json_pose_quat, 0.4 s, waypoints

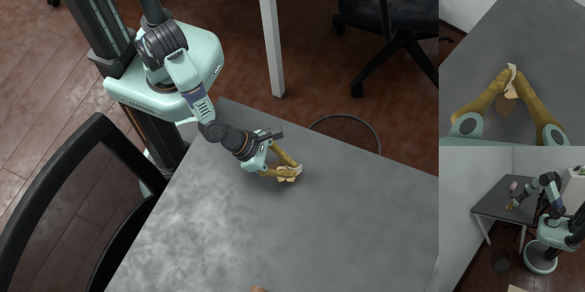R 446 -103 771, 68 19 -71, 26 -97 0, 3. Camera 718 -563 1929, -34 34 -88, 87 47 -16
{"arm": {"position": [0.446, -0.103, 0.771], "rotation": [0.052, -0.916, -0.120, -0.379], "gripper": 0.003}}

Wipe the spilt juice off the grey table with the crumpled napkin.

{"arm": {"position": [0.442, -0.132, 0.771], "rotation": [0.051, -0.917, -0.119, -0.378], "gripper": 0.005}}
